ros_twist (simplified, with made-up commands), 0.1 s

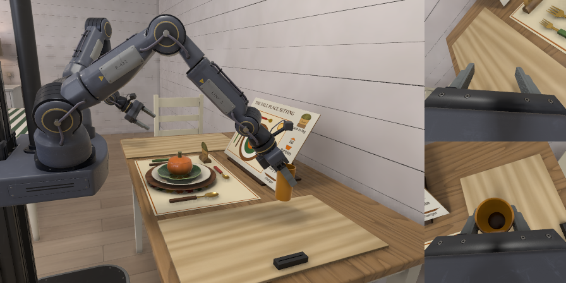R 682 -369 137, 61 -14 -78, -23 -97 0, 54. L 405 436 152, 81 -12 -57, -49 -67 -56, 79. Base. Camera 155 -1030 478, 37 89 -28, 93 -37 4

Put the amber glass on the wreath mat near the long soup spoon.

right_twist: {linear: {x: -0.064, y: 0.236, z: -0.011}, angular: {x: 0.02, y: 0.01, z: 0.27}}
right_gripper: {position: 0.044}
left_twist: {linear: {x: 0.000, y: 0.000, z: 0.000}, angular: {x: 0.00, y: 0.00, z: 0.00}}
left_gripper: {position: 0.079}
cmd_vel: {linear: {x: 0.000, y: 0.000}, angular: {z: 0.00}}
